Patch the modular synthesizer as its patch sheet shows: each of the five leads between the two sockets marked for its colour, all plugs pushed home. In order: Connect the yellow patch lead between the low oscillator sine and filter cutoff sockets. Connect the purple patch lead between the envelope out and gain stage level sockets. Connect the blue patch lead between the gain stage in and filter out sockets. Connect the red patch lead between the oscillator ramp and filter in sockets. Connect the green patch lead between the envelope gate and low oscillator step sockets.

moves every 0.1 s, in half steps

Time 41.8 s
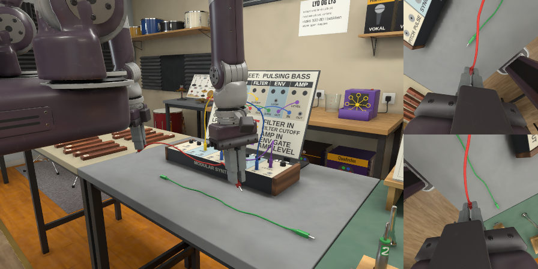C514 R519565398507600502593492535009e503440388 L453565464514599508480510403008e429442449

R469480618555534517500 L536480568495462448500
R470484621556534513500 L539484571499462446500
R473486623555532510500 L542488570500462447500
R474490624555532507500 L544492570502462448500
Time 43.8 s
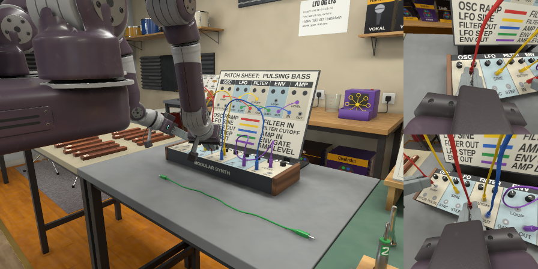C514 R507570476521561577597500474009e484470409 L487569509574552544551500414008e428475466

R501498496 L500498497
hold
hold
R497504500 L500504500
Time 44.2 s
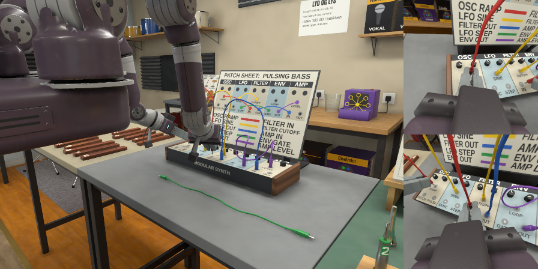C514 R507571476521561577597500474009e485470409 L487569509574552544551500414008e428475466

R494508501 L499508502
R496510502 L499508502
R497508500 L498508499
R500508497 L500508497
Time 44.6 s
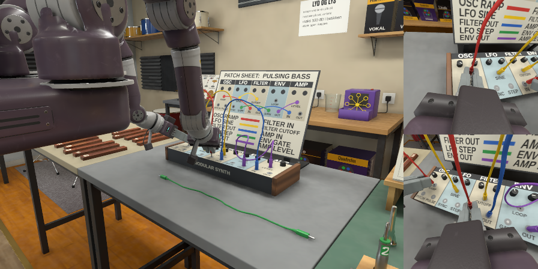C514 R507573476521561577597500474009e484472409 L487572509574551544551500414008e429477467

R500508497 L500506497
L500506497
hold
hold
hold
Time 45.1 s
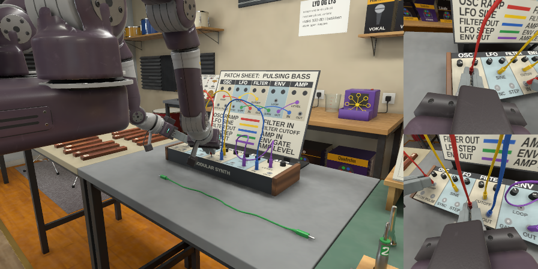C514 R507574476521561577597500474009e485474410 L487572509574551544551500414008e429478467

R500510497 L500510497
R500518497 L498516496
R500520497 L498520496
R499522494 L498522496
